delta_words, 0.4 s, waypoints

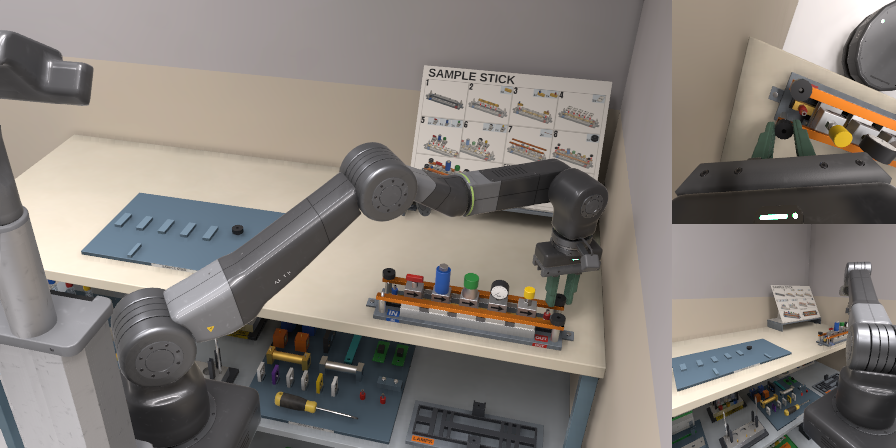R 416 867 1083, 0 100 0, -98 0 -18, 25. Base. Camera 933, -1 54 84, 100 1 0

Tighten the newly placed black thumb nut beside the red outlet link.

R up 1 cw 51 close 12 B500500500
